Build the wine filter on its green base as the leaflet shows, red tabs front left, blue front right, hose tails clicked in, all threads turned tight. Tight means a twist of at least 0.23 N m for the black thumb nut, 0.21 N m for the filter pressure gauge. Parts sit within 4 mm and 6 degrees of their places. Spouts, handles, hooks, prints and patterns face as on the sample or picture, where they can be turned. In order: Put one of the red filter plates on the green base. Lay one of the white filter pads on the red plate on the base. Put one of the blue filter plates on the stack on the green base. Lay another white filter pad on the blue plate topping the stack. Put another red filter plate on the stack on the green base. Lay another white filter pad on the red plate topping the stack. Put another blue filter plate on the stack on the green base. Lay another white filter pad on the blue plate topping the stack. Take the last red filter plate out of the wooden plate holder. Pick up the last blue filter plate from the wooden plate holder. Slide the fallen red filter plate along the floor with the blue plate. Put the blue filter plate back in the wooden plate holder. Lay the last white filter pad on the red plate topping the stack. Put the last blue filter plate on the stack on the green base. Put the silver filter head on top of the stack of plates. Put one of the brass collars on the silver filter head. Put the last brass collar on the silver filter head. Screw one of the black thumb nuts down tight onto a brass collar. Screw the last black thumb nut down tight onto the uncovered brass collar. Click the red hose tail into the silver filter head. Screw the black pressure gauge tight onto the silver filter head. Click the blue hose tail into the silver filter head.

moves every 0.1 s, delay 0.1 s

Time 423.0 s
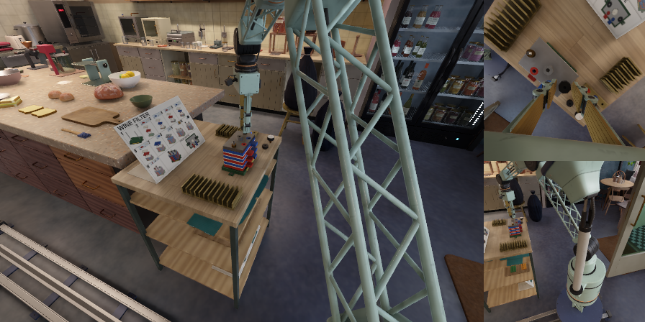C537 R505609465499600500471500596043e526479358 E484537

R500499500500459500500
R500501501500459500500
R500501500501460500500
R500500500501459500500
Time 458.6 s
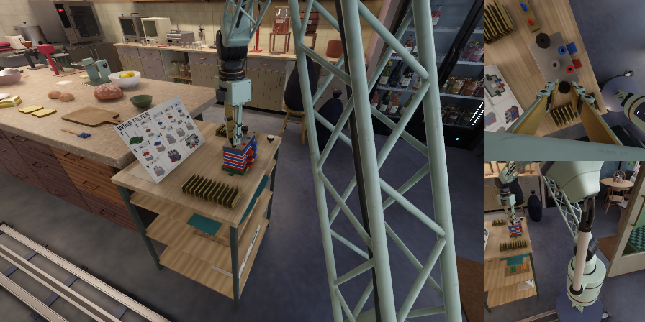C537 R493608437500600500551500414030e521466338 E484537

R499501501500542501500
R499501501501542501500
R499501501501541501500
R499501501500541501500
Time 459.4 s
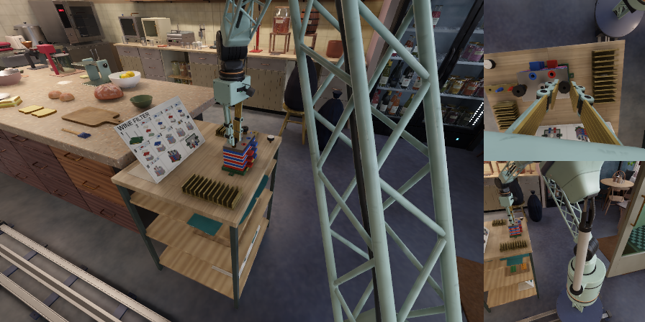C537 R493608436500600500434500425030e522466338 E484537

R499501502501542501500
R499501502500541501500
R499501502501541501500
R500501502501541501500
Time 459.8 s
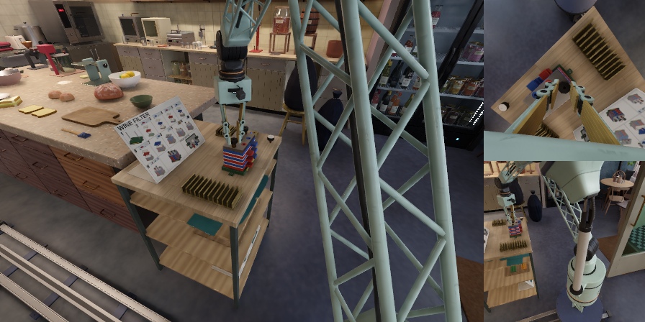C537 R492608436500600500402500478030e522466338 E484537

R500501502501542501500
R500501502501542501500
R500501502501541501500
R500501502501541501500
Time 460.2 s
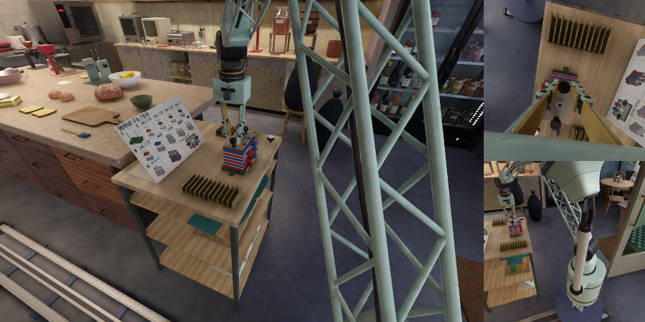C537 R492608436500600500408500540030e522466338 E484537

R500501502501542501500
R500501502501542501500
R501501502501541501500
R501501501501541501500
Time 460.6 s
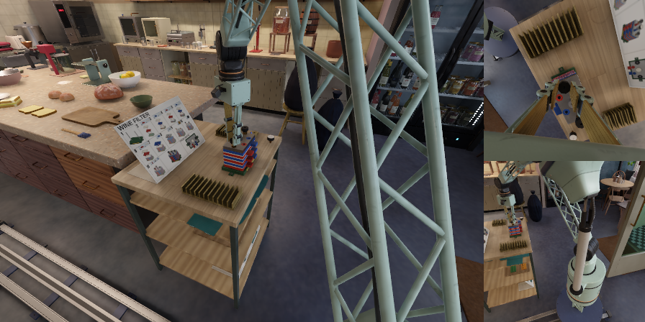C537 R492608436500600500450500586030e521466338 E484537

R501501501501542501500
R501501501501542500500
R501501501501541500500
R501501501501541501500
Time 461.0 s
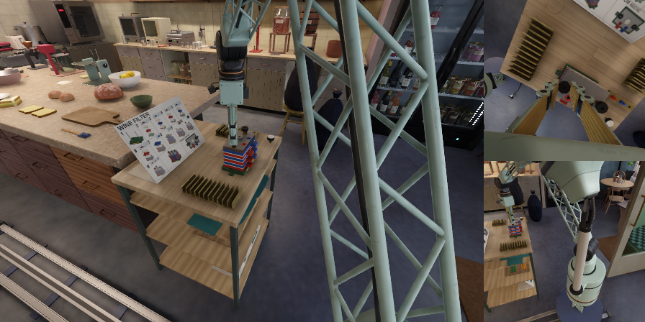C537 R492608437500600500510500600030e521466338 E484537

R501501501501541500500
R501501500501542500500
R501501500501540500512
R501501500501533500500
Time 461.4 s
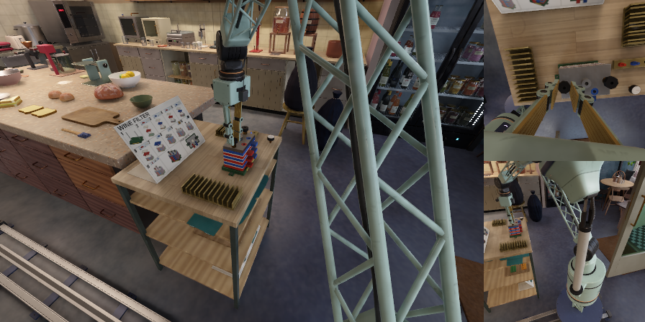C537 R492608437500600500566500575030e522466338 E484537

R501501500501523500500
R500501500501504500500
R499500500500485500500
R500499500500471500500
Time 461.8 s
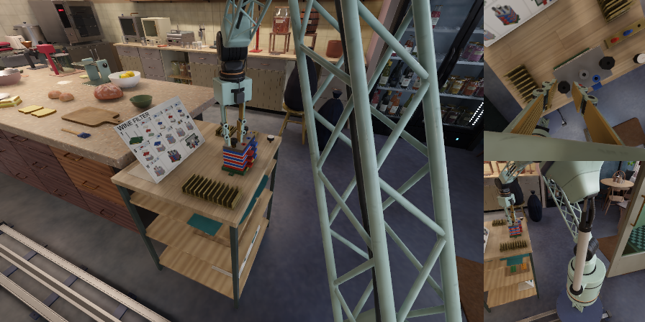C537 R492609437500600501587500550043e522466338 E484537

R500499500500463500500
R500500500501460500500
R500501501501460500500
R500500500500460499500
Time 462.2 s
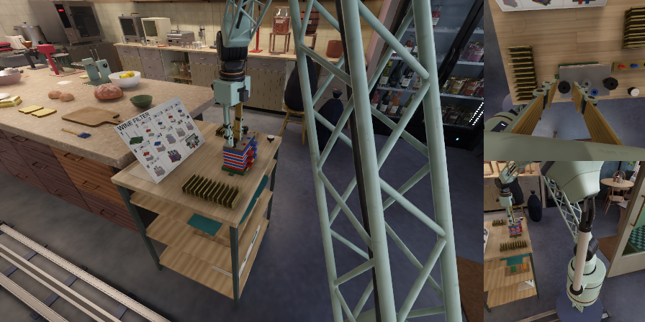C537 R492609437499600501551500586043e522466338 E484537

R500499500500460499500
R500500500500460500500
R501500500500459500500
R500500500500459500500
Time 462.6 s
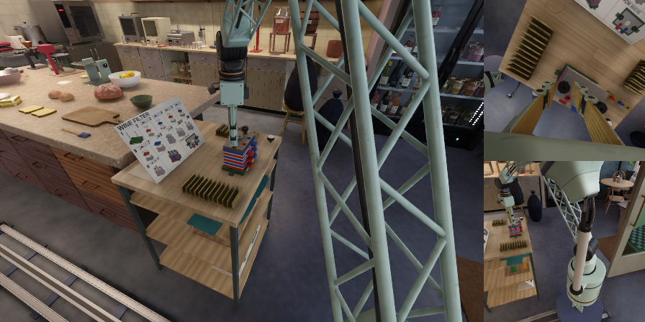C537 R492609437500600501492499600042e522466338 E484537

R500500500500460500500
R500500500500460499500
R500500500500459499500
R499500500500460500500
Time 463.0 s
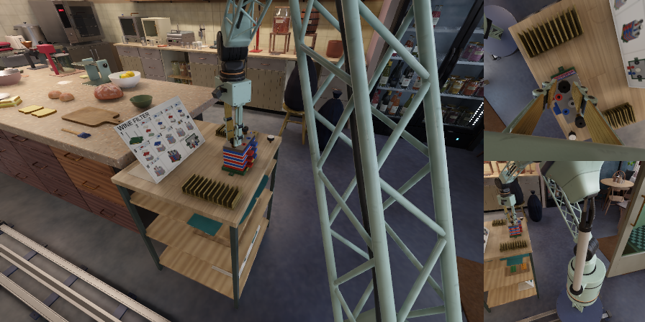C537 R492609437500600501436499577042e522466338 E484537

R500500500500460500500
R500500500500460500500
R500500500500460500500
R501500500500460500500
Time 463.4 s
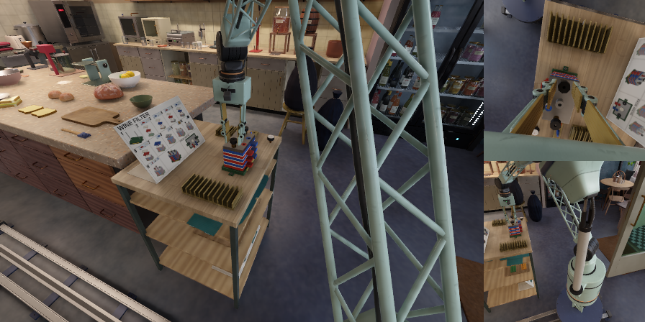C537 R492609437500600500403500526042e522466338 E484537

R500500500500460500500
R500500500501459499500
R500500500501459499500
R500500500500460500500
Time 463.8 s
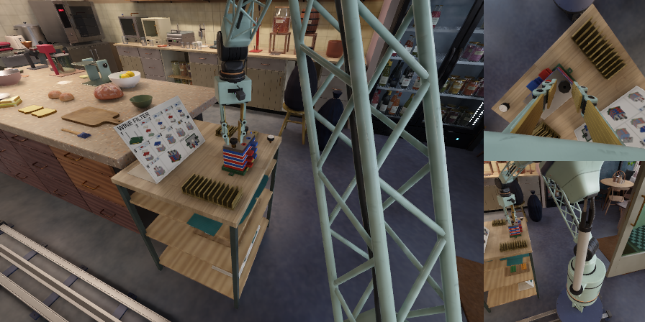C537 R492609437500600501406500465042e522466338 E484537

R500500500500460500500
R500500500500460500500
R500500500500460499500
R500501501500460499500
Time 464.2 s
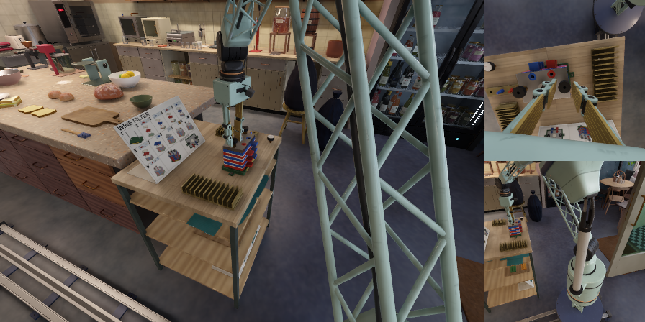C537 R492609437499600501443500418042e522466338 E484537

R499500500500459500500
R500499500500459500500
R501500500500460500500
R500501500500460500500
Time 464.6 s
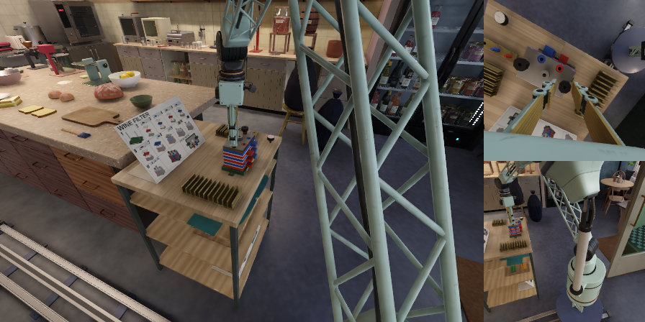C537 R492609437500600501501501400042e522466338 E484537

R500500500500460500500
R500500500500460500500
R500500500501460500500
R500500500501460500500
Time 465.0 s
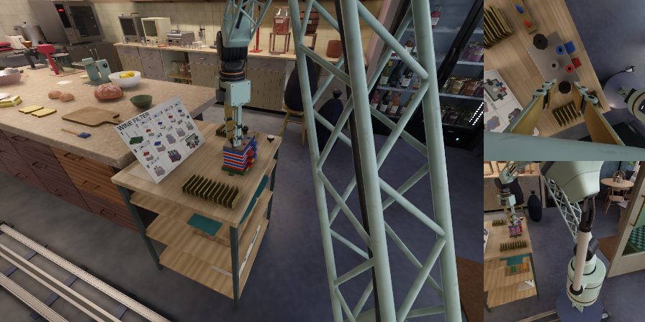C537 R492609437500600500558500419042e522466338 E484537

R500499500500459499500
R500500500500459499500
R500500500500463500483
R500500500500470500500
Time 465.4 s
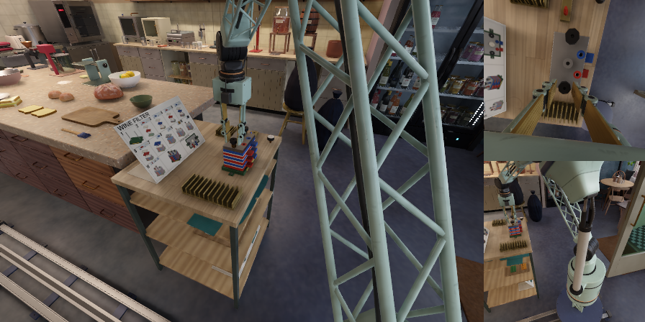C537 R492609437500600501595500468042e522466338 E484537

R500500500500480500500
R500500500500491500500
hold
R500500500500500500500
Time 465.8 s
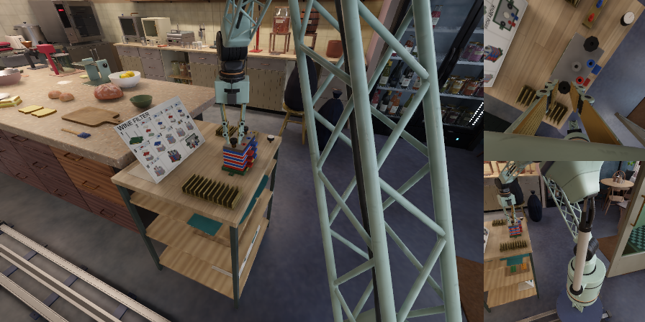C537 R492609437500600501600500499031e522466338 E484537

R500500500500500500493
R500500500500500500504
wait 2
R500500500500509500500
R500500500500520500500
R500500500500530500500
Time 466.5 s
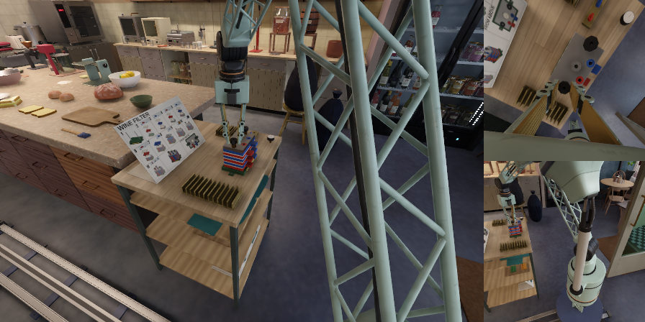C537 R492609437500600501600500494031e522466338 E484537

R500500500500536500500
R500500500500540500500
R499500500500540501500
R499500500500540501500
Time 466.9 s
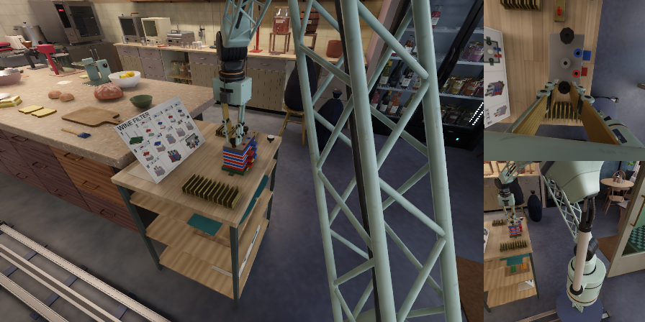C537 R493609437500600501584500445031e522466338 E484537

R499500500500540501500
R499500500500540501500
R499500500500541501500
R499500500500541501500
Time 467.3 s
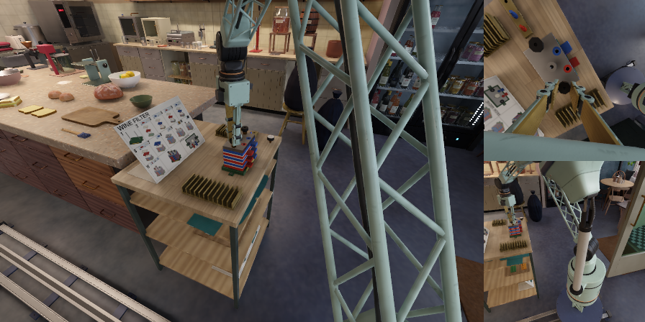C537 R493609437500600500537500407031e521466338 E484537

R499500501500540501500
R499500501501540501500
R499500501501541501500
R499500501500541501500
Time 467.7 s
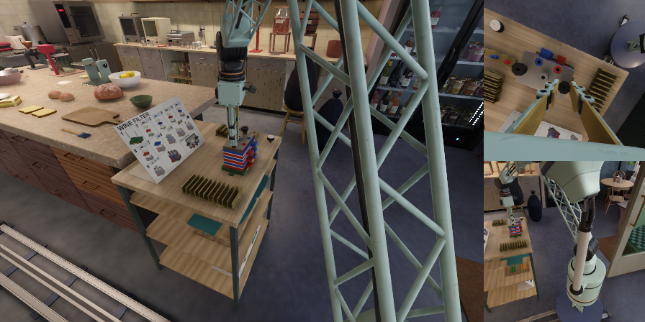C537 R493609436500600500477500403031e521466338 E484537

R499500501501540501500
R499500502501540501500
R499500502501540501500
R499500502501541501500
